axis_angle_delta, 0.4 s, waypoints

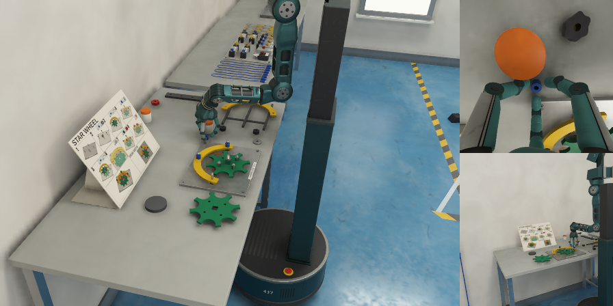R 368 57 24, 0 0 -100, -85 52 0, 32, tips 0 -22 153, 21 12 153, -23 13 152. Base. Camera -112 1664 1053, 19 -81 -56, -97 -24 2

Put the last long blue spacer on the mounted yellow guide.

position: 0.0 0.0 -0.8; rotation: 0.31 -0.91 -0.26 0.1; gripper: 1.6; thumb: 0.0 1.0 0.0; index: -0.8 -0.5 0.0; middle: 0.7 -0.4 0.1
